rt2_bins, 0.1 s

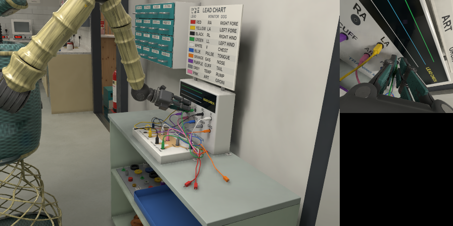R 811 -301 940, 91 -28 -31, -4 -79 62, 11. Base. Camera 55 -1498 1328, 47 84 -29, 88 -47 4

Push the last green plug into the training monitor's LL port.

0 130 128 128 128 128 128 255 128 128 128
